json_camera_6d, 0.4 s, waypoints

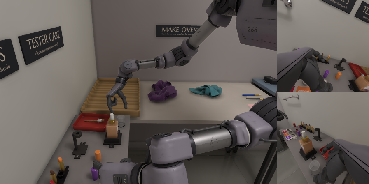R -106 89 939, 28 96 -3, -88 25 -41, 43, tips 15 6 125, 24 84 126, 5 43 74, -11 40 66, -27 38 59. L -81 217 538, -23 18 96, 96 -10 25, 46, tips 15 -4 124, 24 -88 126, 5 -43 74, -11 -40 66, -27 -38 59. Base. Camera 574, 2 -90 -43
{"right": {"position": [-0.106, 0.089, 0.939], "rotation": [0.383, -0.137, -0.914, -0.880, 0.247, -0.405], "gripper": 0.043, "thumb": [0.015, 0.006, 0.125], "index": [0.024, 0.084, 0.126], "middle": [0.005, 0.043, 0.074], "ring": [-0.011, 0.040, 0.066], "little": [-0.027, 0.038, 0.059]}, "left": {"position": [-0.081, 0.217, 0.538], "rotation": [-0.139, -0.979, 0.146, 0.964, -0.100, 0.246], "gripper": 0.046, "thumb": [0.015, -0.004, 0.124], "index": [0.024, -0.088, 0.126], "middle": [0.005, -0.043, 0.074], "ring": [-0.011, -0.040, 0.066], "little": [-0.027, -0.038, 0.059]}, "base": [0.000, 0.000, 0.000]}

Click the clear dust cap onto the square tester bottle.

{"right": {"position": [-0.094, 0.135, 0.941], "rotation": [0.382, -0.136, -0.914, -0.880, 0.248, -0.405], "gripper": 0.036, "thumb": [0.015, 0.010, 0.125], "index": [0.023, 0.074, 0.126], "middle": [0.005, 0.043, 0.074], "ring": [-0.011, 0.040, 0.066], "little": [-0.027, 0.038, 0.059]}, "left": {"position": [-0.081, 0.217, 0.538], "rotation": [-0.139, -0.979, 0.146, 0.964, -0.100, 0.246], "gripper": 0.047, "thumb": [0.015, -0.004, 0.124], "index": [0.024, -0.088, 0.126], "middle": [0.005, -0.043, 0.073], "ring": [-0.011, -0.040, 0.066], "little": [-0.027, -0.038, 0.059]}, "base": [0.000, 0.000, 0.000]}
